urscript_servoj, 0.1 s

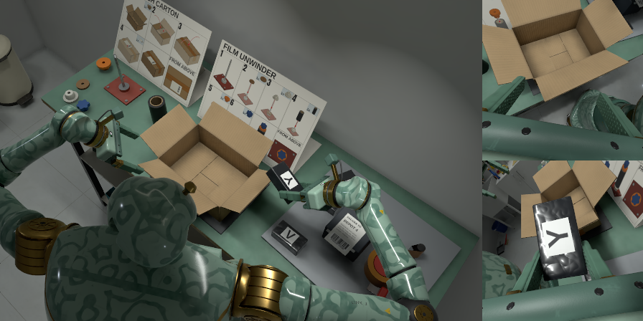R joints 8 83 -1 123 -73 64 -43, 393 -257 249, 24 78 -58, 78 -51 -36, 55. L joints 55 61 -34 131 -118 94 -32, 409 182 262, 27 -55 -79, -90 -43 -1, 110. Torso joints 368. Base. Camera -237 -253 1312, 54 12 -83, 22 -98 1
servoj([0.1314, 1.4484, -0.0187, 2.1446, -1.2726, 1.1212, -0.7514]) # right
rq_move(127) # right
servoj([0.9660, 1.0587, -0.5931, 2.2810, -2.0622, 1.6429, -0.5634]) # left
rq_move(0) # left
set_torso([0.368])
set_base([0.000, 0.000, 0.0000])

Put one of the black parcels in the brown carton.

servoj([0.4036, 1.3519, -0.2251, 2.1388, -1.3744, 1.1519, -0.6244]) # right
rq_move(150) # right
servoj([0.9600, 1.0597, -0.5926, 2.2792, -2.0611, 1.6379, -0.5660]) # left
set_torso([0.369])
set_base([0.000, 0.000, -0.0001])
